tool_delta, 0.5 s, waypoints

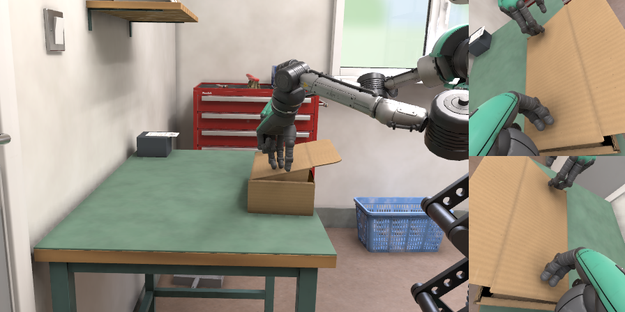R 144 253 1314, 7 99 15, -46 16 -87, 48, tips 15 15 124, 24 78 125, 6 78 125, -10 40 66, -21 39 59. L 118 253 1024, 5 99 -14, 28 -15 -95, 48, tips 15 -15 124, 24 -78 125, 6 -78 125, -10 -41 66, -22 -39 60. Base. Camera 1152, 0 22 97, 100 -2 0

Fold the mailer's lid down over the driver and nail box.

R504505509506500500499t500500500i500500500m500499500r500500500l500500500 L502500511494500500501t501500500i499499500m500501500r500500500l500500500 B500500500
